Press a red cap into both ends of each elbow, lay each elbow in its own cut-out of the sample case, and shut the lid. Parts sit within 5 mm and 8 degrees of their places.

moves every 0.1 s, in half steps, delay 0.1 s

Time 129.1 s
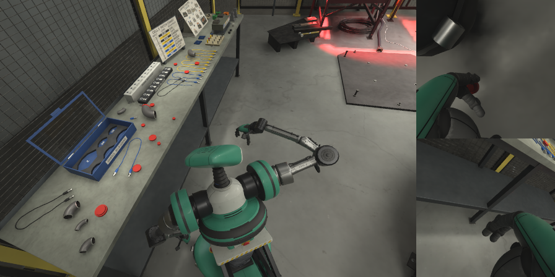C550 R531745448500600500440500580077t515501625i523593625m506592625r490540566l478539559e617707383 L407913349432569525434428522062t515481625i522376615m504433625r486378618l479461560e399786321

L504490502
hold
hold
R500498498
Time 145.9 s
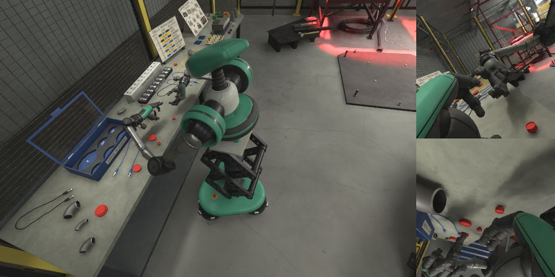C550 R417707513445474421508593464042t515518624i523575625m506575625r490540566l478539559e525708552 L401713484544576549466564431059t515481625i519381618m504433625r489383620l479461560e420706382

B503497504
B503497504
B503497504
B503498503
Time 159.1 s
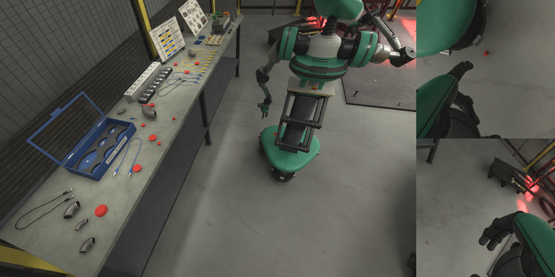C550 R743689629500600500499500600042t515518624i523575625m506575625r490540566l478539559e780682539 L598852628465558573470419550054t515481625i526357597m506467582r483355598l479461560e583727588

R500502500 L500500500
R500510500e502510500 L500508498e498508502
R500520500e502524504 L500520498e496520502
R500532502e502538508 L500530496e494532502
R500540502498500502500e504546508 L498538498e494540502
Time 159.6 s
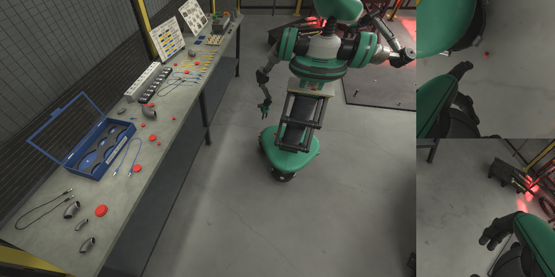C550 R743693628500600500499500600042t515518624i523575625m506575625r490540566l478539559e780686539 L598855627465558573470419550054t515481625i526357597m506467582r483355598l479461560e583731588

R502548502e504550506 L498548498498500500500e500546502
R502552500e506552504 L500552498e506550504
R500546500e506550506 L502546498e500546504
R500544500e506548506 L500544498e496546504
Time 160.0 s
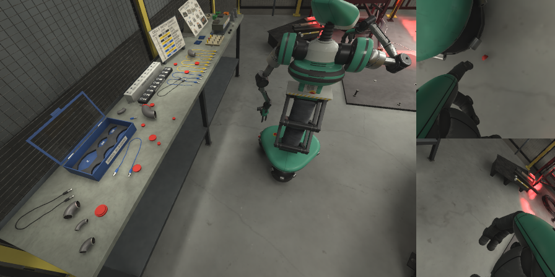C550 R743702629499600499499501600042t515518624i523575625m506575625r490540566l478539559e781694540 L598865627465559573470419551054t515481625i526357597m506467582r483355598l479461560e583739589

R500540500e506546510 L498540500e490544504
R500540500e506548510 L500540500e490544504
R500542500e506548510 L500542500e492544506
R500542500e507548512 L500540498e490544506
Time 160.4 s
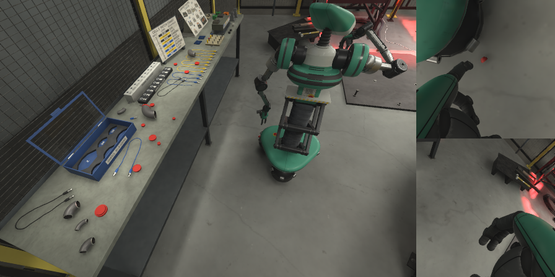C550 R743712629499600499499501600042t515518624i523575625m506575625r490540566l478539559e782705542 L598874626465559573470419551054t515481625i526357597m506467582r483355598l479461560e582748590

R500542500e509548512 L498540500e490544504
R500540500498500500500e509546512 L500540498e490544504
R500538500e509546514 L500540500e488544507
R502538500e509548512 L500540500e488544507
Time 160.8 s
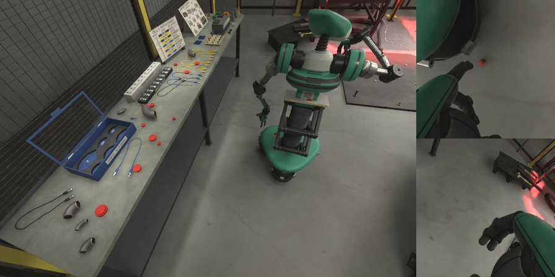C550 R743722629499600498499502600042t515518624i523575625m506575625r490540566l478539559e784718544 L598884626465559573470419551054t515481625i526357597m506467582r483355598l479461560e580760591

R502542500e508552510 L500542500e490546506
R500542500e509550512 L500542500e490546506
R500540500e509550514 L500540500e490546506
R500538500e509550514 L500538500e488544507
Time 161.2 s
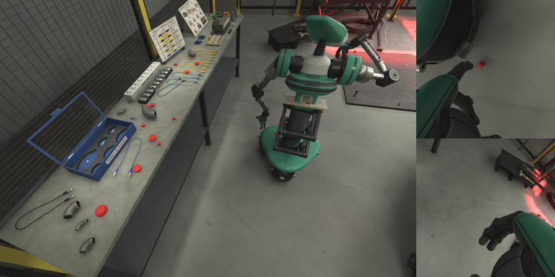C550 R744731629499600498499502600042t515518624i523575625m506575625r490540566l478539559e786728547 L597893626465559572470419551054t515481625i526357597m506467582r483355598l479461560e577770593

R500540498e509550514 L500540502e490544506
R500538498e509550514 L500540502e490546506
R500538500e511548516 L502538502e490544506
R500536500e511546516 L502536502e488544505
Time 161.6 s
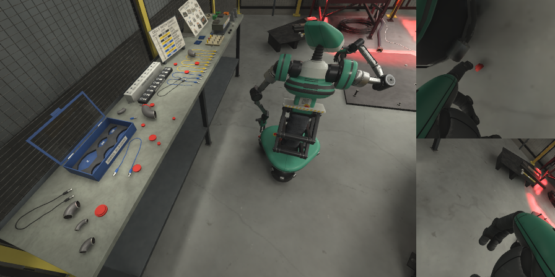C550 R744740629499600498499502600042t515518624i523575625m506575625r490540566l478539559e788739550 L598902626465559572470419551054t515481625i526357597m506467582r483355598l479461560e575779594

R500532498502500500500e511548518 L500534504e486542505
R498524498e511546526 L500528504e480538507
R498514498e509530522 L502518506502502500500e486528507
R500504498e504512508 L502506506e494512502
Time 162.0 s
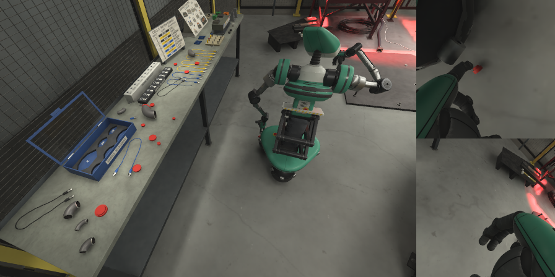C550 R743746629500600500499500600042t515518624i523575625m506575625r490540566l478539559e790748554 L598908627465559573470419551054t515481625i526357597m506467582r483355598l479461560e572787596

R500496496502500500500 L502500504502500500500e502502498
hold
hold
hold
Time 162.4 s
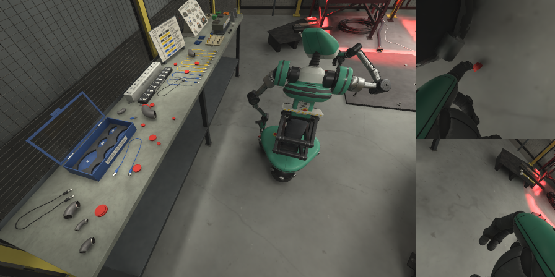C550 R743745628500600501499499600042t515518624i523575625m506575625r490540566l478539559e790748553 L598908628465558573470419550054t515481625i526357597m506467582r483355598l479461560e572787596

L500508498
L498516498498500498500
L498526498
L498534498496502498500
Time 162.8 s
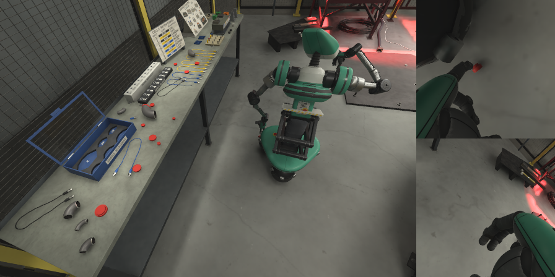C550 R743746628500600500499500600042t515518624i523575625m506575625r490540566l478539559e790748553 L598910628465559573470419551054t515481625i526357597m506467582r483355598l479461560e573788596

L498540496494502496500
L498540496
L498540496496500496500
L498538496494502496500
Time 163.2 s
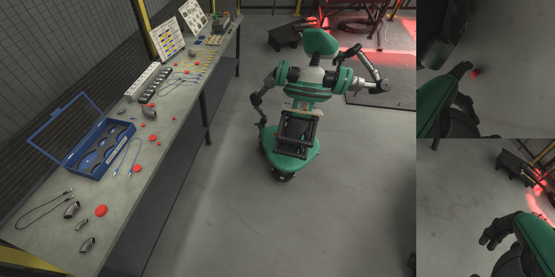C550 R743746628500600500499500600042t515518624i523575625m506575625r490540566l478539559e790748553 L598919627467561572469421553054t515481625i526357597m506467582r483355598l479461560e581793596

L498528498
L498518498
L500510500
hold
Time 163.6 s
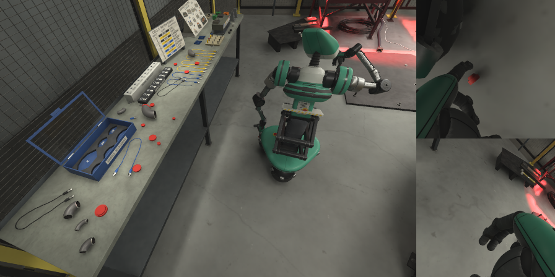C550 R743746628500600500499500600042t515518624i523575625m506575625r490540566l478539559e790748553 L597925627468563571468423555054t515481625i526357597m506467582r483355598l479461560e585796597

L500500498
hold
hold
hold
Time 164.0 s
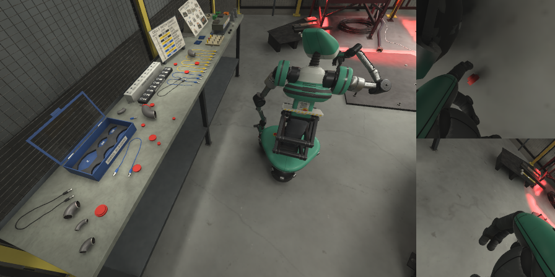C550 R743746628500600500499500600042t515518624i523575625m506575625r490540566l478539559e790748553 L597925627469564571468423555054t515481625i526357597m506467582r483355598l479461560e585796597

L498502504
L494504510
L493506516
L491508520
L491510518
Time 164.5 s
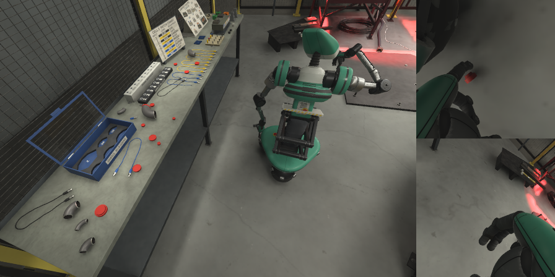C550 R743746628500600500499500600042t515518624i523575625m506575625r490540566l478539559e790748553 L596926629468564570468423555054t515481625i526357597m506467582r483355598l479461560e586796598

L493512512
L496512508
L498512504
L498512500
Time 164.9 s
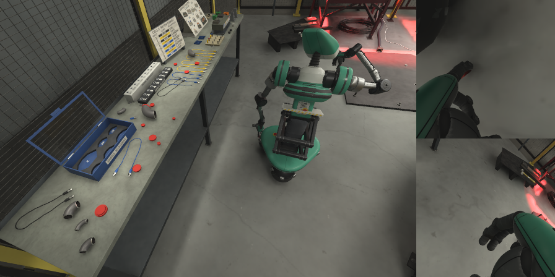C550 R743746628500600500499500600042t515518624i523575625m506575625r490540566l478539559e790748553 L595928632469564571468423555054t515481625i526357597m506467582r483355598l479461560e590798600

L500512500
L500512500
L502512498
L500508498498500500500
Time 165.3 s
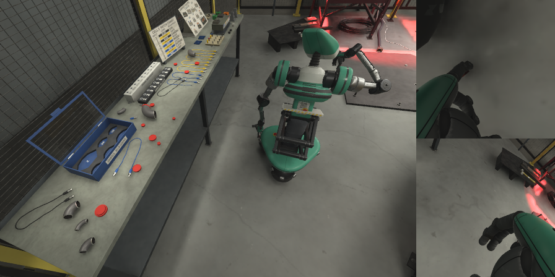C550 R743746628500600500499500600042t515518624i523575625m506575625r490540566l478539559e790748553 L595932632469563571468423555054t515481625i526357597m506467582r483355598l479461560e597800600

L500506498
hold
hold
hold
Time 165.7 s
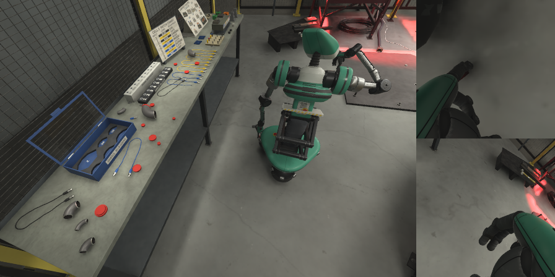C550 R743746628500600500499500600042t515518624i523575625m506575625r490540566l478539559e790748553 L595933632469564570468423556054t515481625i526357597m506467582r483355598l479461560e599800601

hold
hold
Li500502503r500504504
hold
hold
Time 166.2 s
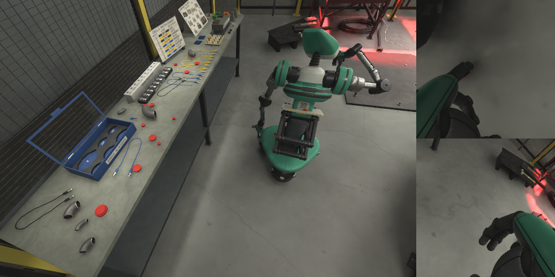C550 R743746628499600500499500600042t515518624i523575625m506575625r490540566l478539559e790748553 L595933632469564570468423556054t515481625i526357598m506467582r483357600l479461560e599800601

Li499504504r500502502
hold
hold
hold
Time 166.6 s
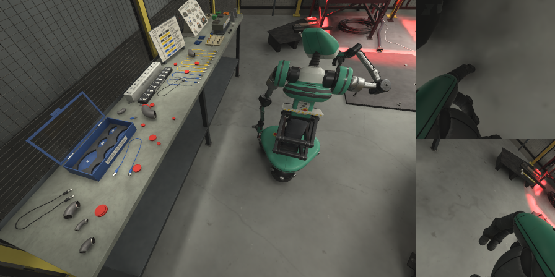C550 R743746628499600500499500600042t515518624i523575625m506575625r490540566l478539559e790748553 L595933632469564570468423556051t515481625i525362602m506467582r483360603l479461560e599800601

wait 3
L502500498
hold
L502500496
L502498496
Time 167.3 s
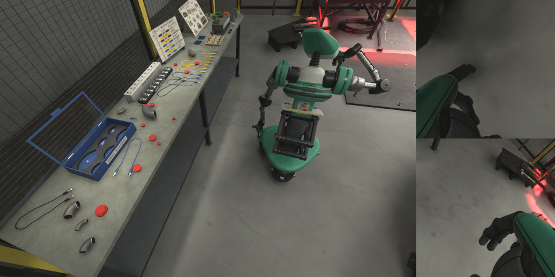C550 R743746628499600500499500600042t515518624i523575625m506575625r490540566l478539559e790748553 L595933632469564570468423556051t515481625i525362602m506467582r483360603l479461560e600800601

L502498496
hold
hold
hold
